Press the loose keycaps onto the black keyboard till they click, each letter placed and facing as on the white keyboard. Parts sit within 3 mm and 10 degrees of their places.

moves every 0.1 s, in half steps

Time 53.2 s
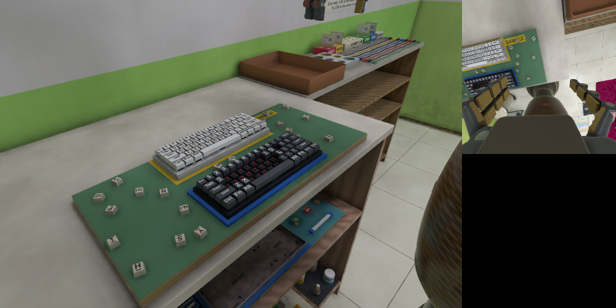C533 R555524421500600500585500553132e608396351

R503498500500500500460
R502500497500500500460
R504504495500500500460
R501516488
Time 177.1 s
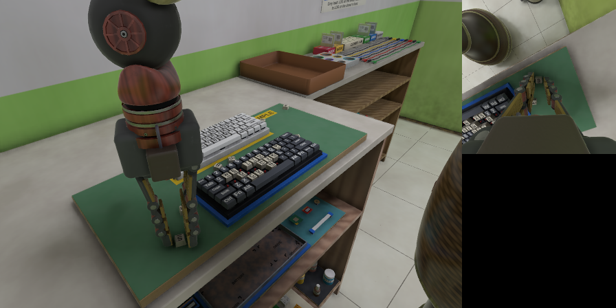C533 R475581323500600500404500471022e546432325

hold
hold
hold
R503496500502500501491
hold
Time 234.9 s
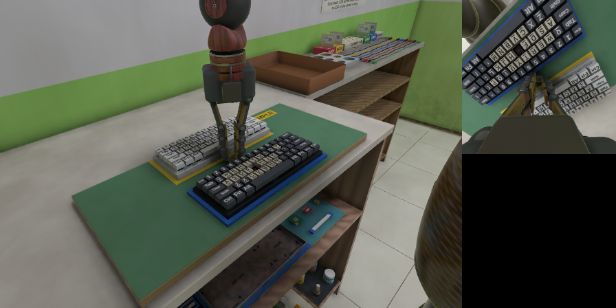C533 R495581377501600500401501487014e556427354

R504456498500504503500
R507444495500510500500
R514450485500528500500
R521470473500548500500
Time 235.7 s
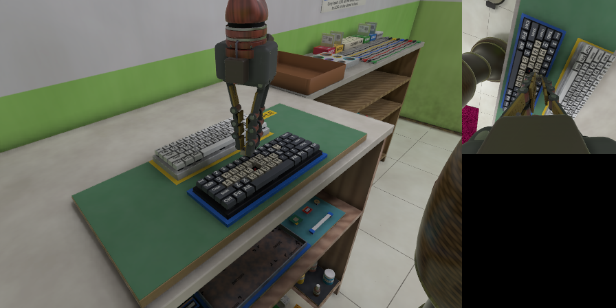C533 R503569367500600500410500544014e566416346

R526506470500558500500
R516512482498536499500
R508512493498518499500
R504512498
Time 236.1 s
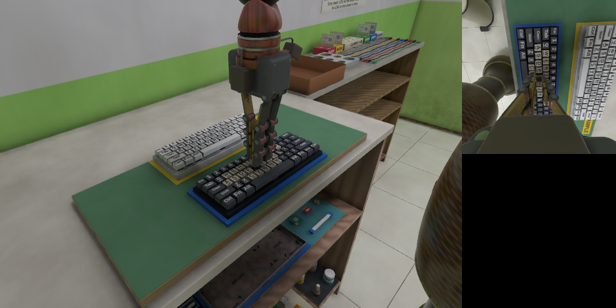C533 R507572361500600500433500575014e566416344

R503510500
R504508498
R503506500
R503504500
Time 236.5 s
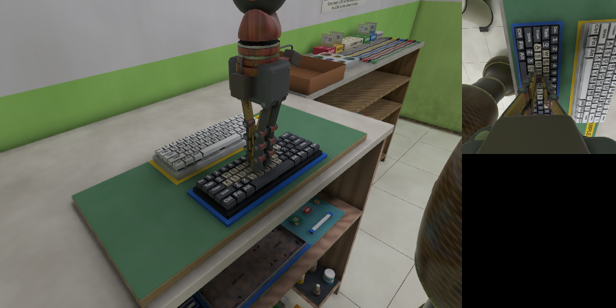C533 R507574361500600500433500575014e565418345

hold
hold
R503498500500500500503
Re489498504
hold
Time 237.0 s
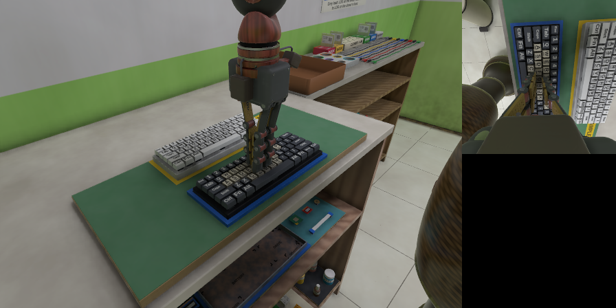C533 R507575361500600500433500575013e564418345

hold
hold
hold
hold
hold
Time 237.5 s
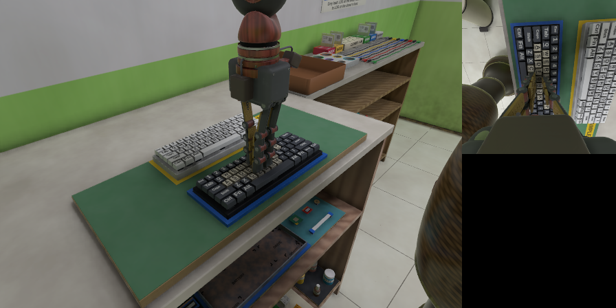C533 R507575361500600500433500575016e564418345

hold
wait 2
R503494500500500500483
R501492498
R498492496
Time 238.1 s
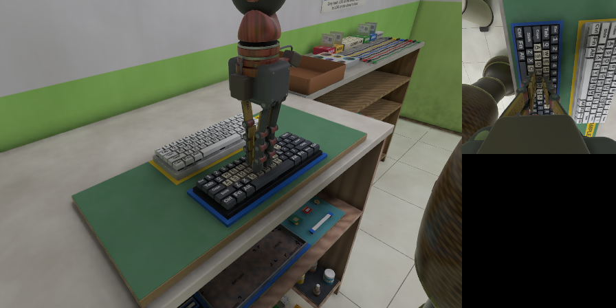C533 R507574361501600500433501575017e564418345

R497496495
hold
hold
R503496500
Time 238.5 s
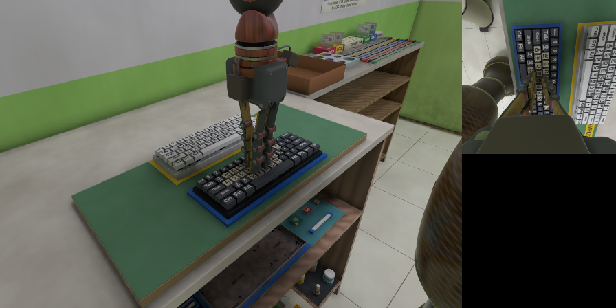C533 R506574360501600500433500575017e564418345

hold
hold
hold
hold
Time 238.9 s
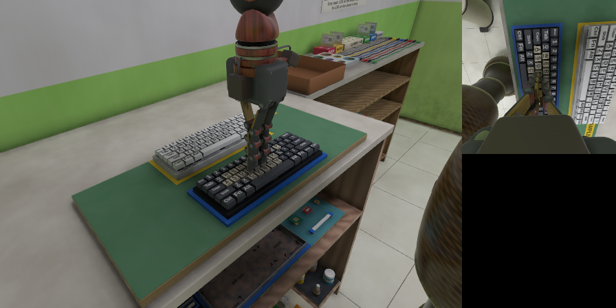C533 R507574360501600500433500575000e564418345

hold
R503508500
R503518500
R503522500
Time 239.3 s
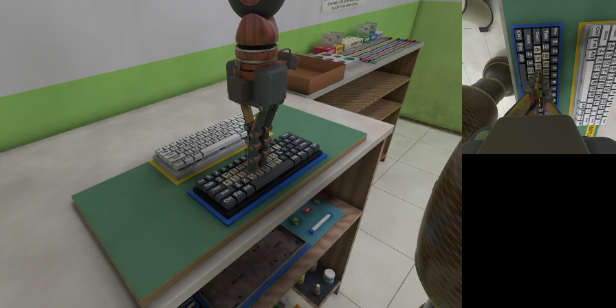C533 R507575360500600500433500575000e563418345

R503528500
R503532500
R501532498500500500500
hold
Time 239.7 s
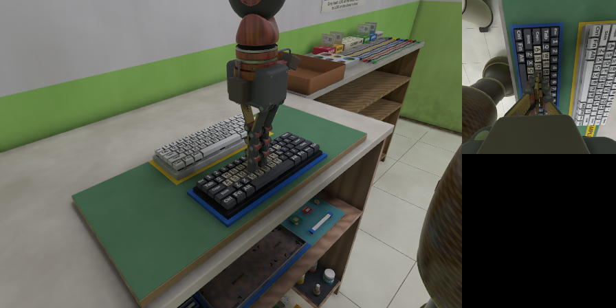C533 R507575360500600500433500575000e562419345

hold
R503518500500500500540
R503500500502500501540
R502474501500500503540
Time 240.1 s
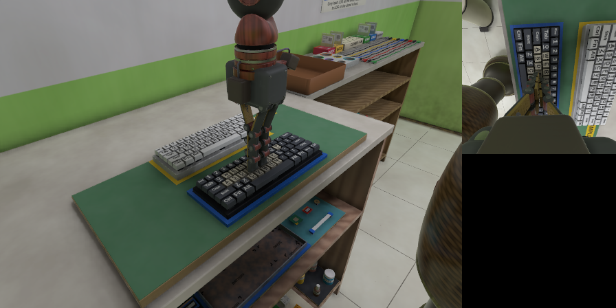C533 R506575360501600500433501575000e563419345

R500446503500500503540
R502428504502500501540
R501426506500500500540
R494428508500500500540
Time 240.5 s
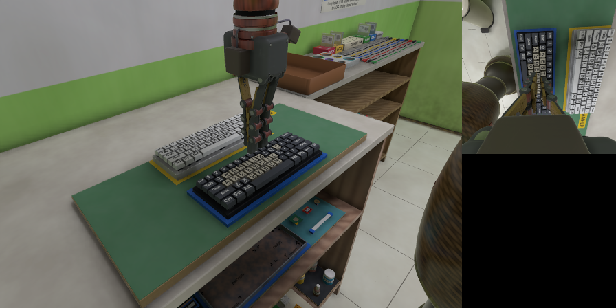C533 R506563362500600500433500575012e571412343

R493432509500500500540
R494436508500500500539
R496444505
R498460503
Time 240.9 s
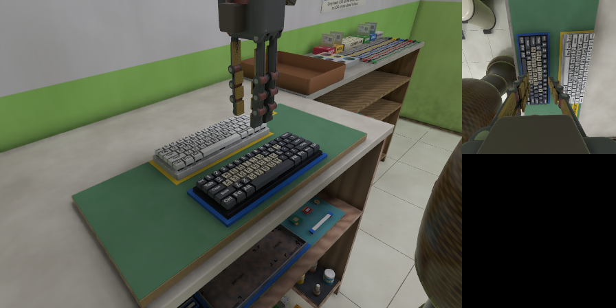C533 R504549363500600500433500575048e577406342

R500478503
hold
hold
hold
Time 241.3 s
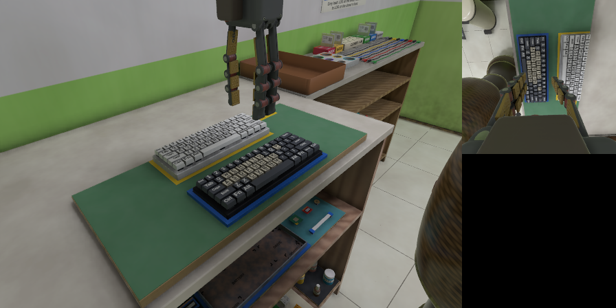C533 R503547364500600500433500575060e578406342

hold
R504496498
hold
hold
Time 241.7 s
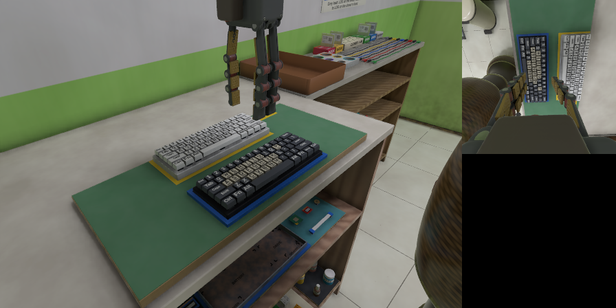C533 R504547364500600500433500575060e578406341

hold
hold
hold
hold
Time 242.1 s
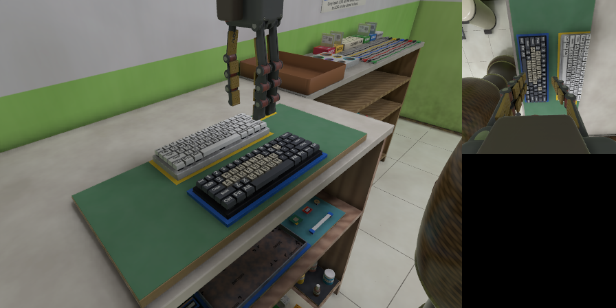C533 R503547364500600500433500575060e578406341

done
